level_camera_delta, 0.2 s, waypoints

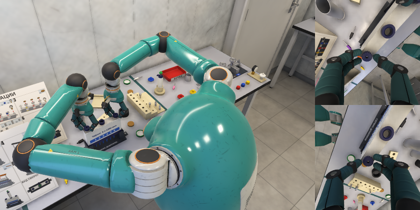R -159 754 755, 0 100 1, -94 0 33, 26, tips 0 -22 145, 12 21 146, -12 21 147. L -271 754 671, -1 100 -1, 95 0 -32, 26, tips 0 22 146, 12 -21 147, -12 -21 146. Base. Camera 924, 3 67 74, 100 -4 0

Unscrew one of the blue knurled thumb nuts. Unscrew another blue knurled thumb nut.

R500500500500499500498t500501500i500498500m500498499 L500499500500500500498t500498500i500502500m500502500 B500500500
